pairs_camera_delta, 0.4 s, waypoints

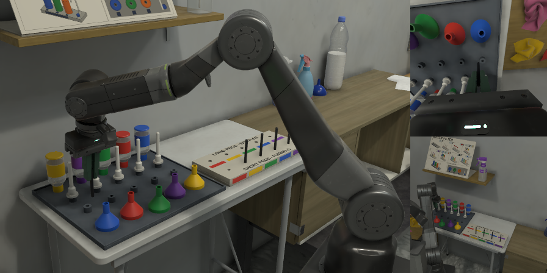R -279 91 1132, -13 87 47, -71 26 -66, 7. Base. Camera 641, 2 -92 -39

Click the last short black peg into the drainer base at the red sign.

position x=+123 y=-58 z=+54 rotation rx=+0.1 ry=+0.6 rz=-0.2 grip=-7 | base forward=+0 left=+0 turn_left=+0.0
